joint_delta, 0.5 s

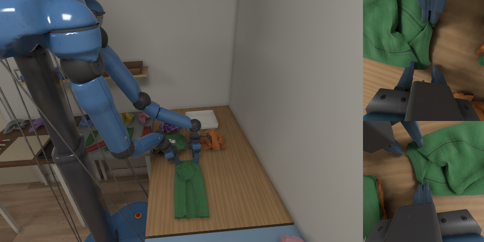R joints -52 5 64 -25 -58 75, 390 59 23, 42 -4 -91, -18 -98 -5, 2. L joints -18 22 45 7 -66 -170, 501 56 25, -2 -11 -99, 9 99 -11, 42. Torso joints 825. Camera 204 -869 895, 20 83 -53, 96 -26 -5

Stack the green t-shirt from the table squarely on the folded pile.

R501501498500501499498 L500522436502541495500
